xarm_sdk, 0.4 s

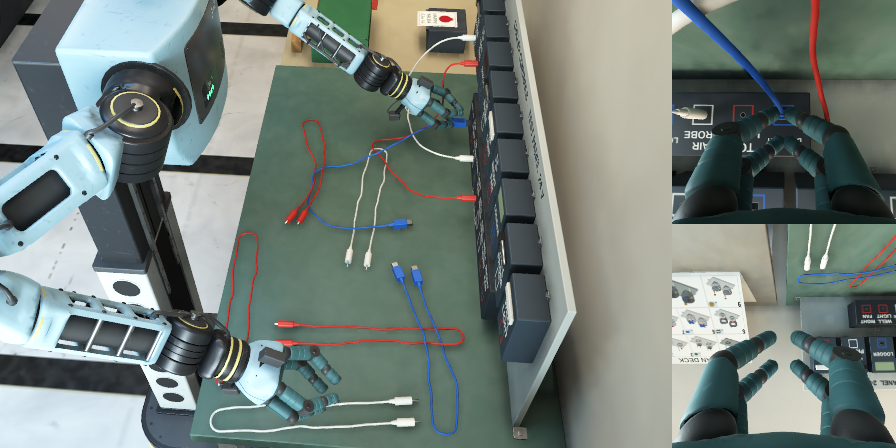R 331 -419 227, 85 0 -53, 0 100 0, 14, tips 19 -15 131, 19 15 131, -19 15 131, -19 -15 131. L 559 362 96, 87 -2 -50, 2 100 0, 3, tips 18 7 131, 19 -12 131, -19 -6 131, -19 6 131. Base. Camera 387 -847 1112, -6 64 -76, 100 8 0
right.set_servo_cartesian([330.8, -418.8, 227.0, 179.5, 58.0, 179.6])
right.set_gripper_position(105)
right.move_thumb(18.6, -15.3, 131.0)
right.move_index(18.6, 14.7, 130.8)
right.move_middle(-18.6, 14.7, 130.8)
right.move_ring(-18.6, -14.8, 130.8)
left.set_servo_cartesian([558.7, 362.2, 95.7, 179.8, 60.2, 178.5])
left.set_gripper_position(21)
left.move_thumb(18.4, 7.4, 130.8)
left.move_index(18.6, -11.5, 131.4)
left.move_middle(-18.6, -6.0, 130.9)
left.move_ring(-18.6, 6.5, 130.8)
base.move(0.0, 0.0, 0.0)

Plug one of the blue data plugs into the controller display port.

right.set_servo_cartesian([330.5, -418.8, 227.0, 179.6, 58.0, 179.7])
right.set_gripper_position(106)
right.move_thumb(18.6, -15.9, 131.2)
right.move_index(18.6, 15.5, 131.3)
right.move_middle(-18.6, 15.5, 131.3)
right.move_ring(-18.6, -15.5, 131.3)
left.set_servo_cartesian([573.7, 362.1, 95.1, 179.8, 60.3, 178.4])
left.set_gripper_position(0)
left.move_thumb(18.4, 3.8, 129.5)
left.move_index(18.6, -5.0, 129.2)
left.move_middle(-18.6, -0.5, 128.6)
left.move_ring(-18.6, 0.9, 128.6)
base.move(0.0, 0.1, 0.0)
